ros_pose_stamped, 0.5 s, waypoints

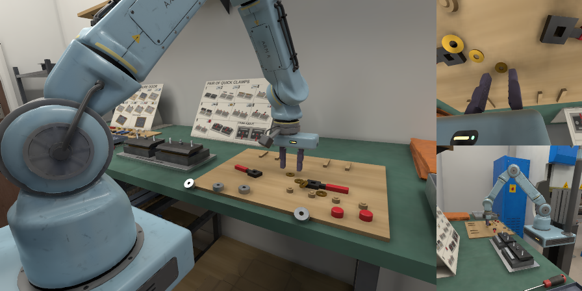R 513 -157 39, 0 0 -100, -1 100 0, 32. Base. Camera -61 -343 267, 79 55 -28, 56 -83 -6
pose: {position: {x: 0.5134, y: -0.1570, z: 0.0389}, orientation: {x: -0.006, y: 1.000, z: 0.000, w: 0.002}}
gripper: {position: 0.0320}
base: {forward: 0.0000, left: 0.0000, turn_left: 0.000}

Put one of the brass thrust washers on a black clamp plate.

pose: {position: {x: 0.5127, y: -0.1587, z: 0.0211}, orientation: {x: -0.006, y: 1.000, z: 0.000, w: 0.009}}
base: {forward: 0.0000, left: 0.0002, turn_left: 0.000}
